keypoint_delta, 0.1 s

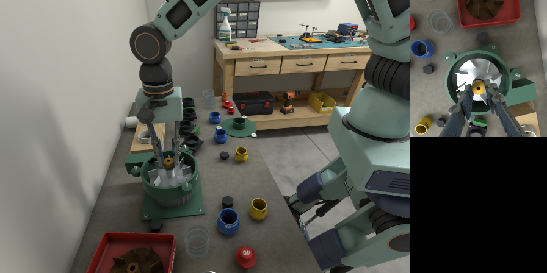R -103 363 430, -1 100 -1, -99 -1 -10, 26. Base. Camera 505, -1 57 82, 100 2 0

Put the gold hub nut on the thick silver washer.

R499502500477499489530500513 B500500500
